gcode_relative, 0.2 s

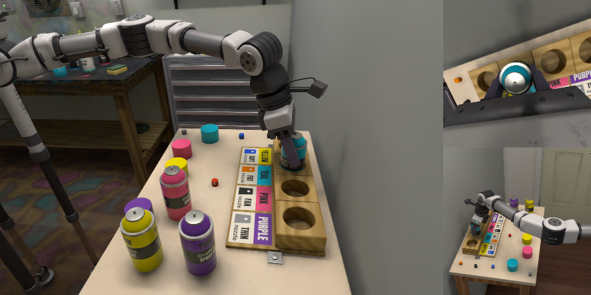R 938 -239 921, 34 -11 -93, -31 -95 0, 51. Camera 766 -722 1248, 3 85 -52, 100 -6 -6

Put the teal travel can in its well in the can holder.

G91 G1 X0.0 Y0.0 Z0.0 A0.0 B0.0 C0.0 S66.2
